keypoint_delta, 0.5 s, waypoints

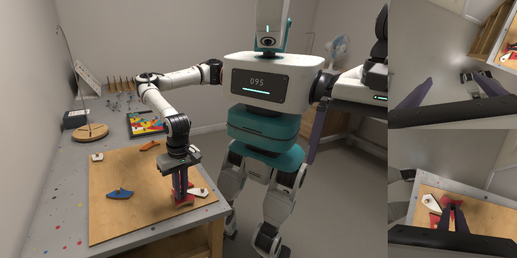R -52 523 538, 0 100 0, -86 0 -51, 12. L 296 263 328, 0 100 0, -78 0 63, 128. Base. Camera 573, -1 46 89, 100 2 0

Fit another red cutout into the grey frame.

R467446553491500489509500509 L499500500 B500500500
